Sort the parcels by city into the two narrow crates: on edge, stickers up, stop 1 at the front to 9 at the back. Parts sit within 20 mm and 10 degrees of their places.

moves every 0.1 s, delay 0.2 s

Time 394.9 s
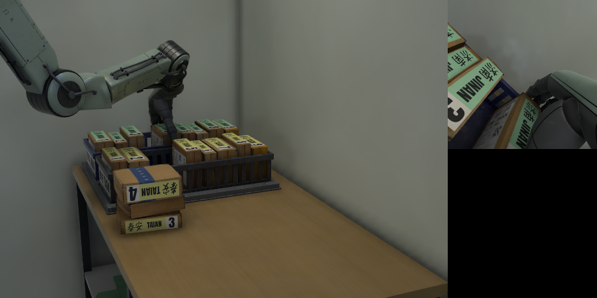C516 R458607663512599510462496593115t522474641i528631646m506628650r484626645e409560568

hold
Rt495507502i499485504m499490501r500497501
Rt496506503i499489504m499493501
R502500498t498502501i500496501m500498500r500499500
Rt500500499i500501500m500501500r500501500
R502501497t500500499r500501500
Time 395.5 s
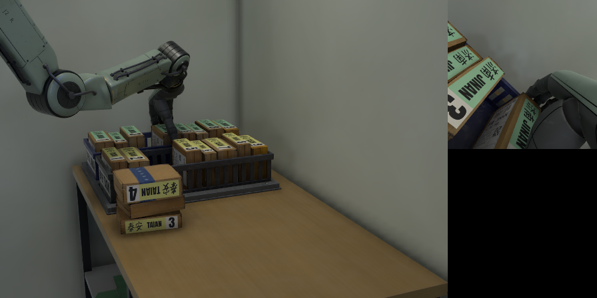C516 R458607662512599510462495593115t521474641i528632646m506628650r484626645e409560567

R502500497t499500499i500499500m500500499r500501500
R502500496t501499499i500498500m500500499r500501500
Rt498497498i500500499m500501498r500503499
Rt497494496i499505495m500506494r500504497
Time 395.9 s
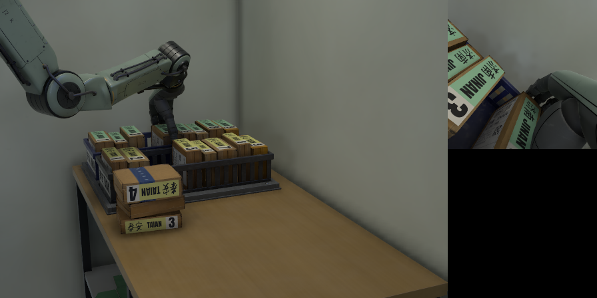C516 R458607662513599510462496593115t523472639i529635644m506632649r484628645e409561567

R501500498t494492495i498510492m499510491r500509493
Rt497495497m499512490r500512491
Rt499499500i499504498m499507495r500511492
Rt501503502i500499501r500506496
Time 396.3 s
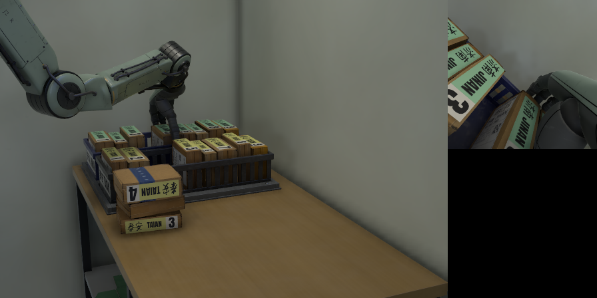C516 R459607661513599510463496593115t519464634i527644637m506642639r484638638e409561567

Rt501504502m500499501
hold
R499500500t500502501
hold
hold
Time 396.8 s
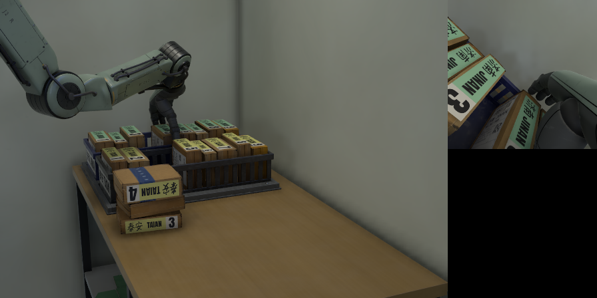C516 R459607661512599510463496593115t520468637i527643638m505643638r484644634e409561567

hold
R500494500
R500486498
R499476491
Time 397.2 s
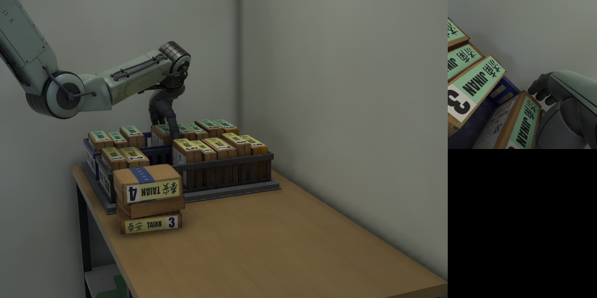C516 R458606661512599510463496593115t520469637i527643638m505643638r484644634e409561567

R498470481500500499500
R497476465500501497500
R495486450500501496500t500501500i500498501m500498501r500499501
R494494441500500496500m500499500r500498502
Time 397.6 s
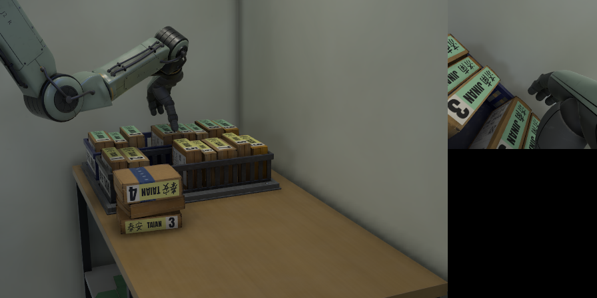C516 R458595652515598510463496593115t520469637i527643638m505643638r484644634e407564562

R494498438500500496500t500505503i500496502m500498501r500494505
R494501438500501496500t500502501i500498502m500498502r500497502
R494502438500501496500t500505503i500495504m500494505r500496503
R494501437500501496500t500507504i500493505m500492506r500494504
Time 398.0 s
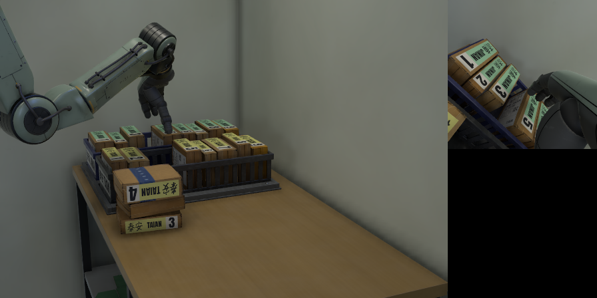C516 R456593626522597512464497593115t520472639i527640640m505641640r484639638e396571545

R494501437499501496500t500510506i500495504m500495504
R494501437499500495500t500508505i500495503m500495503r500494503
R494501438499500495500i500495503m500495503r500496502
R494501440499501496500t500498498i500494503m500495502r500497502
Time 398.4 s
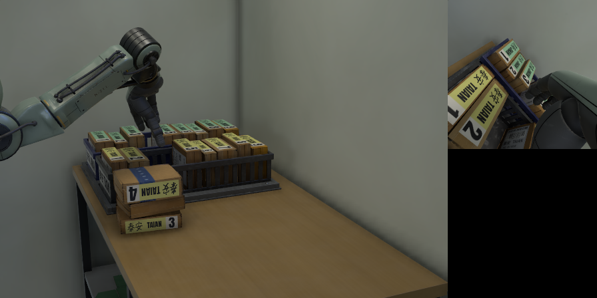C516 R454593598529595513464498593115t520481644i527633645m505634645r484633642e382574533

R495502442499501496500t500501500i500499501m500499501r500500501
R495505444499501496500i500499500m499500500r500499501
R495509447499501497500t500509503i500496501m500498500r500499500
R496511457499501497500t500499500i500499500m500499500
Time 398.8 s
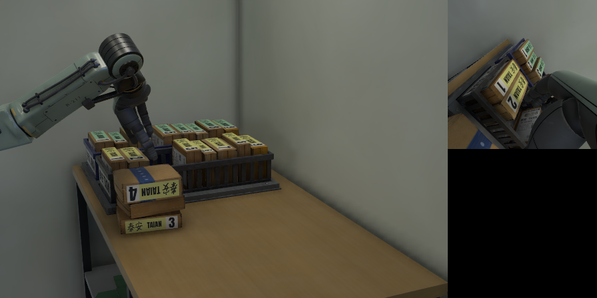C516 R453594572535593514465499594115t519483645i527629647m505630647r484631643e370575529

R498512471499500498500t500501500
R499510484t500504501i500498501m500498501
R500504493t500511503i500494502m500497501
R500501498499501500500t500509502i500495502
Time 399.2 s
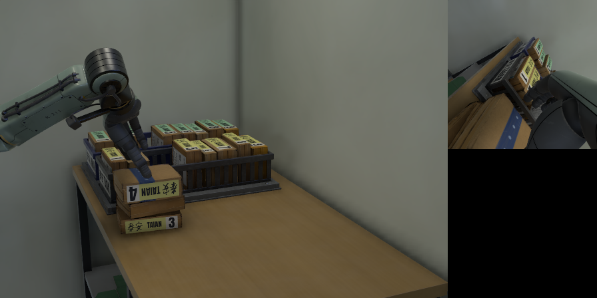C516 R452599558538591515465499594115t520488647i527626648m505628648r484630643e365574530

Rt500493499i500504499m500502500
Rt500489497
hold
Ri500502499m500502499r500501500
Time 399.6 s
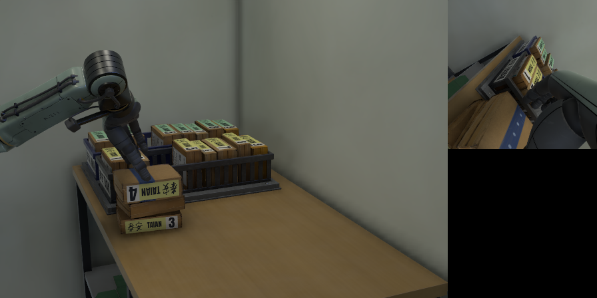C516 R452599558538591514465500594115t519486647i527628648m505628648r484630643e365574530

hold
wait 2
R500501500
R502504501
R504509501500499500500
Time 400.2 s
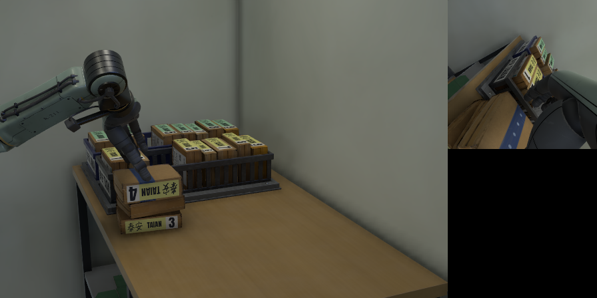C516 R452599558538591514465500594115t520483645i527629647m505630647r484631643e365574530

R507515501
R509517502
R507513502
R504508501
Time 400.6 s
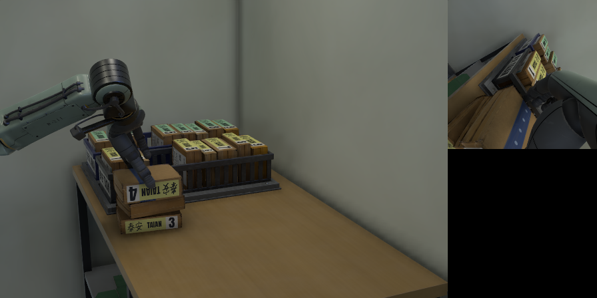C516 R455605559538592514465500594115t520483645i527629647m505630647r484631643e366574530

hold
hold
Ri500499500m500499500r500498501
R500500500500499500500t500504502i500496502m500496502r500495502
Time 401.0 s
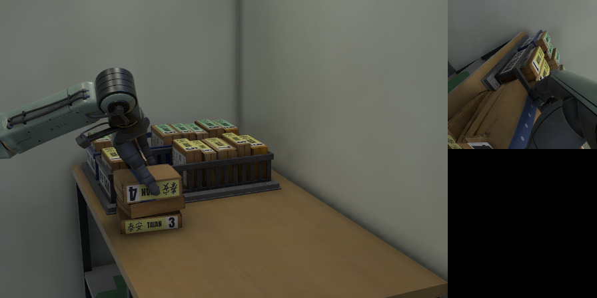C516 R456607559538591514465500594115t520483645i527629647m505630647r484631643e367574530

Ri500496502m500495502r500494502
Rt500504502i500496502m500496502r500495501
Rt500503502i500501500m500496501r500496500
Rt500503501m500496500r500495500
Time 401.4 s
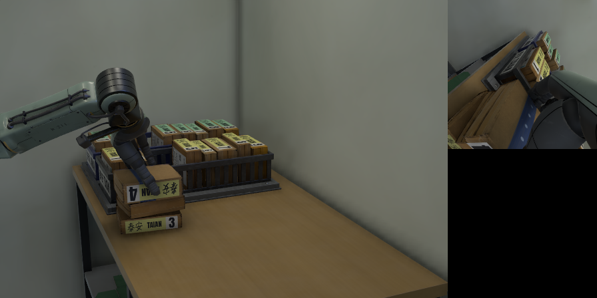C516 R456607559538591515464500593115t520486647i527627648m505626649r484625645e367574530

Rt500503501m500494500r500495500
Rt500499500m500494500r500494500
Rm500494500r500495500
Rm500494500r500499500
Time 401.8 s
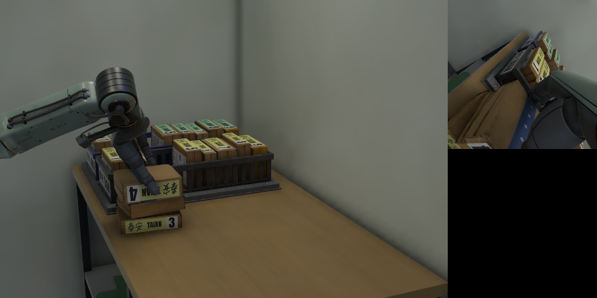C516 R456607559538591515464500593115t519486647i527629647m505618649r484618645e367574530

Rt500507502i500494502m500499500r500499500
Rt500514504i500491503m500499501
Rt500519504i500489503m500497500r500497501
Rt500517504m500495501
Rt500516503i500491503m500493500r500496501
